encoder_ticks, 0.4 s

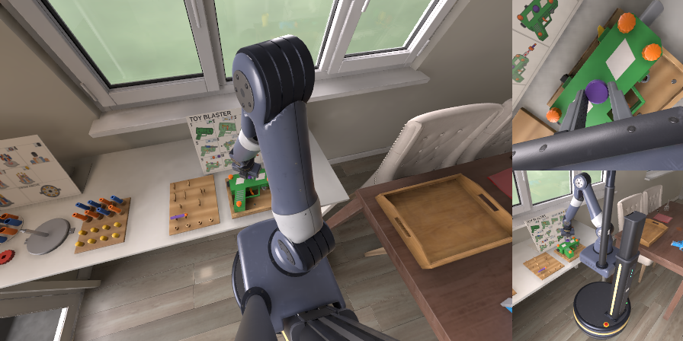R joints -19 36 117 -26 22 76, 401 78 847, 18 -11 -98, -56 -83 0, 31. Torso joints 507. Base. Head -13 58. Camera 8 138 1519, 52 -12 -85, -23 -97 0
1833,2452,3375,1754,2301,2915,31,507,0,0,2048,1899,2707

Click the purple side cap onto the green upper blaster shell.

1835,2455,3372,1755,2300,2912,22,507,0,0,2048,1899,2707
